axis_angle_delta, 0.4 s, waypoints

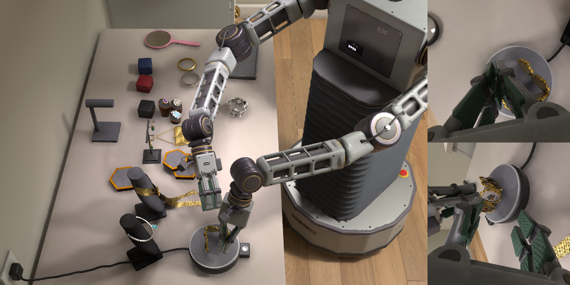R 808 2 91, 43 72 -55, -21 -51 -83, 57. L 870 124 88, 43 9 -90, 48 -86 15, 4. Camera 1389 686 1432, -42 -49 -76, -73 68 -2

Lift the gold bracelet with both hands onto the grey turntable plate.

right position: -0.8 -1.5 -1.2; rotation: 0.09 0.96 -0.28 3.9
left position: 0.4 -1.0 0.2; rotation: 0.90 -0.36 -0.25 13.0; gripper: 0.0
